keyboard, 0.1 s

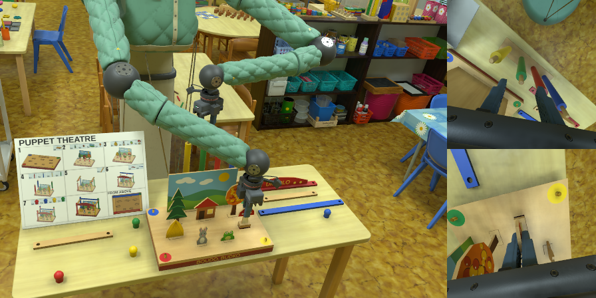R 181 908 1062, -1 100 0, 31 0 -95, 4. L 18 745 1332, 0 100 0, 70 0 71, 51. Camera 1006, 6 53 85, 99 -11 0

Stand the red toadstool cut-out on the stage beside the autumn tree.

R> f3 x4
